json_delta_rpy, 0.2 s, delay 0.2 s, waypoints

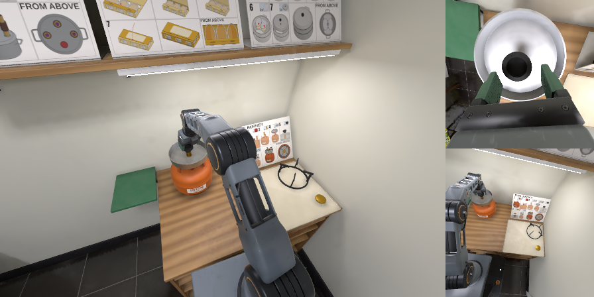R 676 106 317, 32 12 -94, 35 -94 -1, 72. Base. Camera 20 141 842, 72 -23 -66, -31 -95 0

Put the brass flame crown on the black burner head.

{"arm": {"position": {"x": -43.3, "y": -70.7, "z": 15.7}, "rotation": {"roll": -0.3, "pitch": 1.0, "yaw": -14.2}}, "base": {"forward": -0.3, "left": 0.0, "turn_left": 0.0}}
